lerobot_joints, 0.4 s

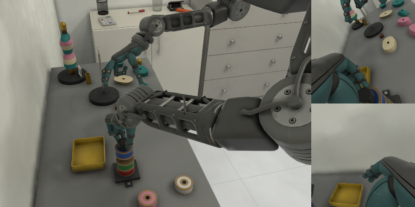R joints -35 13 -2 127 29 -41 28, 364 -158 207, 16 62 -77, 97 -25 0, 96, tips 15 -12 123, 23 106 124, 6 106 125, -10 40 66. L joints 46 40 -87 99 58 -34 -12, 413 46 135, 1 0 -100, -30 95 0, 25, tips 14 -26 124, 24 -65 125, 6 -67 125, -10 -42 56. Torso joints 577. Base. Camera 517 650 702, -26 -77 -58, -95 31 0
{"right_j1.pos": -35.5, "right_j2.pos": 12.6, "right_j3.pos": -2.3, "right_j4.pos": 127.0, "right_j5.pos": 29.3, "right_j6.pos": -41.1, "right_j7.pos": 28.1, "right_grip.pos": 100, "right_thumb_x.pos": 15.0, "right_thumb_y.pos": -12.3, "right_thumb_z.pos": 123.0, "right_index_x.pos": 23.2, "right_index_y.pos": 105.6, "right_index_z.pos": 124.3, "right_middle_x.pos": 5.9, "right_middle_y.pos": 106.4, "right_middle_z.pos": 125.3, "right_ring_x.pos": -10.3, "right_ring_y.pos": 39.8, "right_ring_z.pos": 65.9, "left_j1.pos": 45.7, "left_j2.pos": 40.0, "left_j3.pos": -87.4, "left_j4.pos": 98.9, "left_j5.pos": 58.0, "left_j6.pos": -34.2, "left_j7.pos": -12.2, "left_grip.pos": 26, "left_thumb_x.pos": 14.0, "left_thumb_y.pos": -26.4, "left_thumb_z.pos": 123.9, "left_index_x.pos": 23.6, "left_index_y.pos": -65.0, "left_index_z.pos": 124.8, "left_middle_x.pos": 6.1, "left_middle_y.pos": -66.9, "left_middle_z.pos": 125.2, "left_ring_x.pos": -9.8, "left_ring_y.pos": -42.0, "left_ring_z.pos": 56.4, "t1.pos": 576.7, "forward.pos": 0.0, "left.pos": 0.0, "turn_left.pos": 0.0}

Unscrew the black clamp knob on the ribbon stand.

{"right_j1.pos": -35.5, "right_j2.pos": 12.6, "right_j3.pos": -2.3, "right_j4.pos": 127.0, "right_j5.pos": 29.3, "right_j6.pos": -41.1, "right_j7.pos": 28.1, "right_grip.pos": 100, "right_thumb_x.pos": 14.9, "right_thumb_y.pos": -12.0, "right_thumb_z.pos": 123.1, "right_index_x.pos": 23.1, "right_index_y.pos": 105.7, "right_index_z.pos": 124.2, "right_middle_x.pos": 6.0, "right_middle_y.pos": 106.3, "right_middle_z.pos": 125.3, "right_ring_x.pos": -10.3, "right_ring_y.pos": 39.8, "right_ring_z.pos": 65.8, "left_j1.pos": 25.0, "left_j2.pos": 36.0, "left_j3.pos": -69.8, "left_j4.pos": 106.6, "left_j5.pos": 11.6, "left_j6.pos": -52.6, "left_j7.pos": 41.5, "left_grip.pos": 10, "left_thumb_x.pos": 16.8, "left_thumb_y.pos": -52.0, "left_thumb_z.pos": 115.1, "left_index_x.pos": 21.8, "left_index_y.pos": -53.3, "left_index_z.pos": 120.8, "left_middle_x.pos": 5.7, "left_middle_y.pos": -53.4, "left_middle_z.pos": 119.8, "left_ring_x.pos": -9.8, "left_ring_y.pos": -42.2, "left_ring_z.pos": 56.1, "t1.pos": 576.9, "forward.pos": -0.1, "left.pos": 0.0, "turn_left.pos": 0.0}
